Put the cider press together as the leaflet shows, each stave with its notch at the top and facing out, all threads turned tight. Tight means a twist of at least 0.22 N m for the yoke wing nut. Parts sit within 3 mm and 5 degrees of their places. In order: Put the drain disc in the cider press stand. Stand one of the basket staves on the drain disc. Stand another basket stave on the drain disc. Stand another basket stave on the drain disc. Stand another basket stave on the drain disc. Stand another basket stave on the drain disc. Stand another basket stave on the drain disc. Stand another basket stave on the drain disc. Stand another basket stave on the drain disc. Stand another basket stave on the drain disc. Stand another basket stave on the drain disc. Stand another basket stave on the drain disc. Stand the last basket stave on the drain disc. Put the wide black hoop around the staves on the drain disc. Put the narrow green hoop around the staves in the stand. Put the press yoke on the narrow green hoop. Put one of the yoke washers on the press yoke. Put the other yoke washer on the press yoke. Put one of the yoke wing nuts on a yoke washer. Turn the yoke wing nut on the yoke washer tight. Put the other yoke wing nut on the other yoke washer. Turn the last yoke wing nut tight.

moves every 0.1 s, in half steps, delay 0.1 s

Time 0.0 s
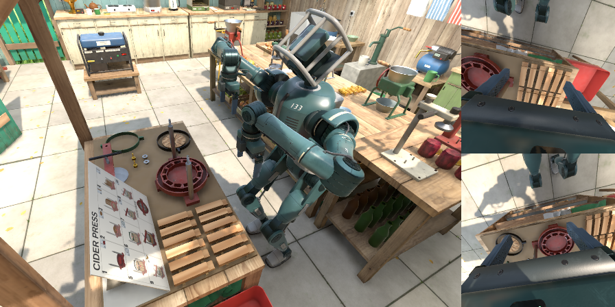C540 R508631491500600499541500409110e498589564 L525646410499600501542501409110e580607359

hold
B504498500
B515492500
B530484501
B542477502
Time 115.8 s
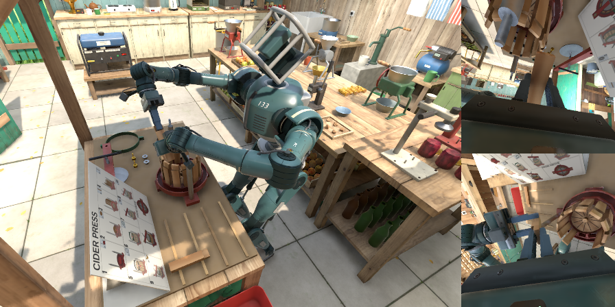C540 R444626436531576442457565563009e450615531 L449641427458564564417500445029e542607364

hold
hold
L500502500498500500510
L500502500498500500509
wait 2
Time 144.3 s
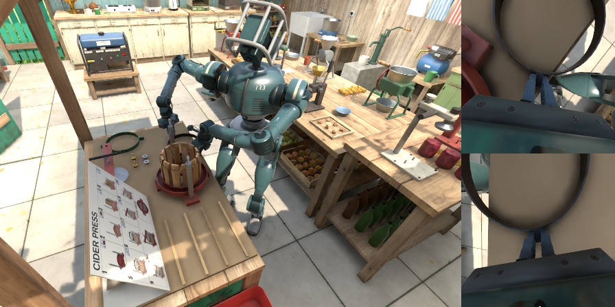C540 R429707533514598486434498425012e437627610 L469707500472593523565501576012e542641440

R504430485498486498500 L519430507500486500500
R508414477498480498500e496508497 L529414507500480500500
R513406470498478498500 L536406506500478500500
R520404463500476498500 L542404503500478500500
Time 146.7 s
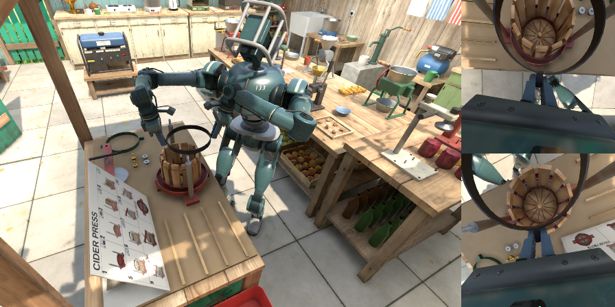C540 R437655445522597506533498405012e416615515 L487656462467594488468500595012e567613426

R467536466500484502500 L459534493500484500500e462506512
R479530478498488502500 L474528500500488500500
R490522488 L488522502500492500500
R495510495500496502500 L495510503
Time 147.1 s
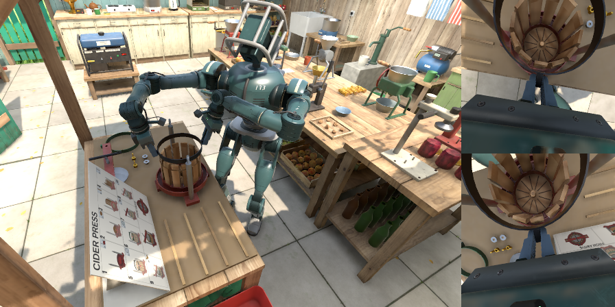C540 R433661439522597507541498409012e419617509 L481662461468594485459500591012e561615428

R496504499500500502500 L500502502
hold
hold
hold
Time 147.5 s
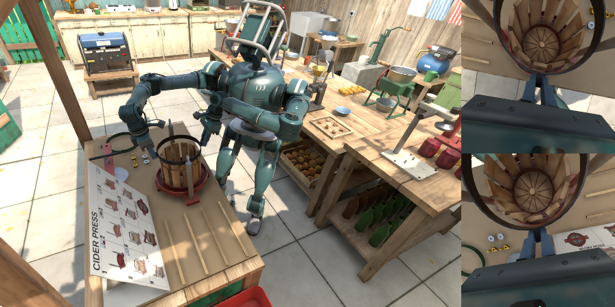C540 R432662439522597508542498409011e419617509 L480663462468594485459500591012e560615428

R498498500
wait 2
R498504500 L500500500500500498500
R498508500500500500500 L500502500501500496500
R498516500500500498500 L500506500503500494500
R498522500503500496500 L500508500503500492500
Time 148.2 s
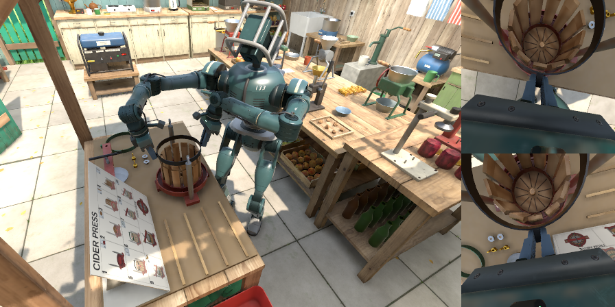C540 R432664439523597508541498409012e419618509 L480664461470594486459500591012e560616428

R498524500503500496500 L500512500503500492500
R496526499501500496500 L498514500503500494500
R498526500500500498500 L500516500
R498522498500500500500 L500516500501500496500
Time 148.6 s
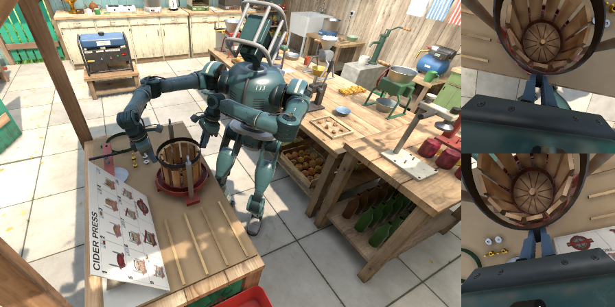C540 R432670439527596510541498409011e419621508 L479667461473596488459500591012e558617428

R500516500 L502512500
R502510502 L504510503
R502508502499500504500 L504510503500500500500
R502506500499500506500 L504510501500500502500
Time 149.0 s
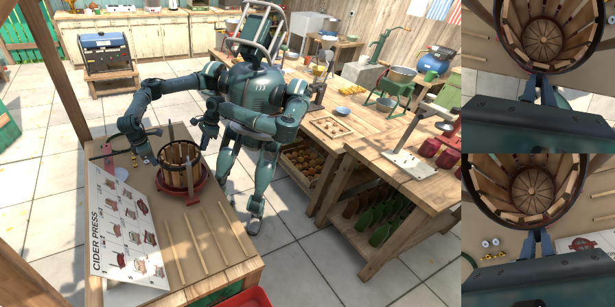C540 R432672439527596510541498409011e419622508 L480670462474596488459500591012e558619428

R500506500497500506500 L504514501499500504500
R500506500497500508500 L502516500497500504500
R498506500497500506500 L502512502
L500506500
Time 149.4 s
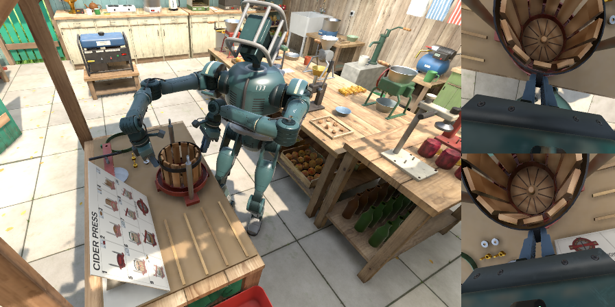C540 R432674439524597509541498409012e419623509 L480673462471595486459500591012e559621428

L500502500500500500500
L502500500
hold
hold
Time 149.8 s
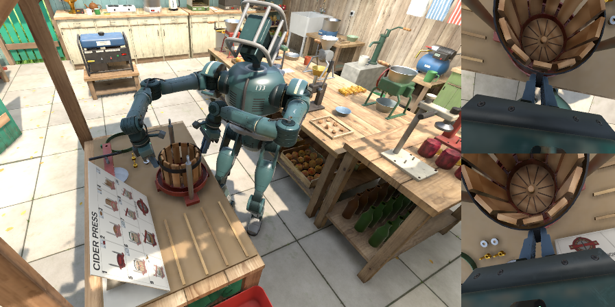C540 R432674439524597509541498409011e419623509 L480673462470595486459500591012e560621428

R498506500499500504500 L502508500
R498516500 L502518500
R498534500497500504500 L502536500
R498546500 L502550500500498500500
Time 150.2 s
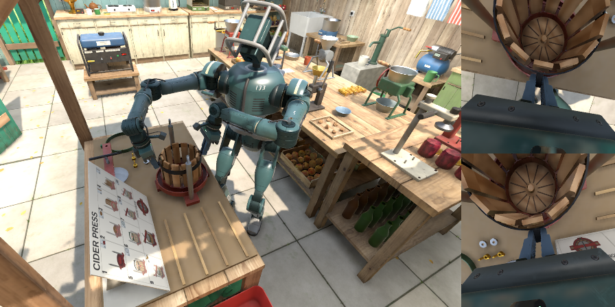C540 R432678439523597508541498409012e419624509 L480678461470594486459500591012e560623427

R498554500497500504500 L502558502500498500500
R498554498 L502558500500498500500
R498550500499500504500 L502554500500500500500
R498542500499500504500 L502548500500500500500
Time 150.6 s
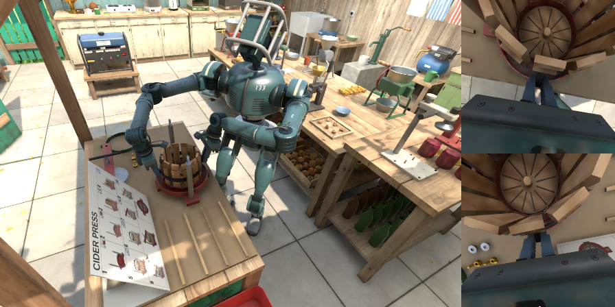C540 R432690439521597508541498409011e419629509 L480691461468594485459500591012e560630428

R498530500497500504500 L502534500
R498520500500500502512 L502524502500500500512
R498510500 L500512502
L500504500500498500500
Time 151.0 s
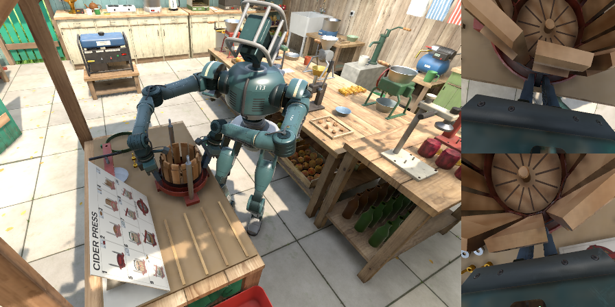C540 R432694439521598507540498409023e419631509 L480696462467593485459500591024e560634428

hold
hold
hold
R500498500 L500498500
R498488498 L504488501
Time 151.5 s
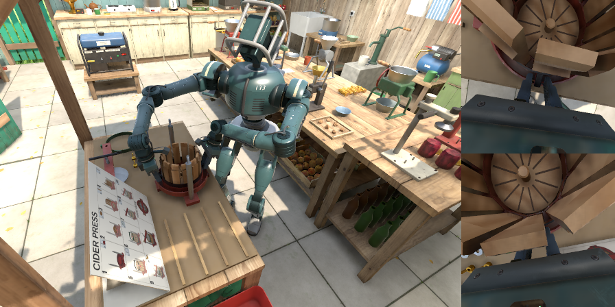C540 R432694439520598507541498409023e419631509 L480696462467593485458500591024e560634428

R494472497 L510472504
R490448496 L519450509
R486428496 L522432512
R483420495500504502500 L524428516500504498500e511452492
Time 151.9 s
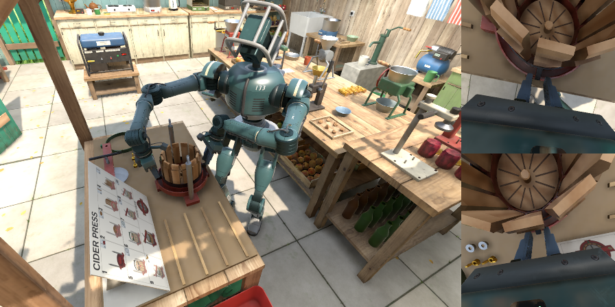C540 R430684438520598507541498409023e419627509 L484686463467593485458500591024e562629427

R482426501501512504504 L521436522501512496500
R475448520505536509500 L506470539503530494500
R467470543506560513500e474472551 L488510561506550491504
R456500572507582517500 L471544582506566491500
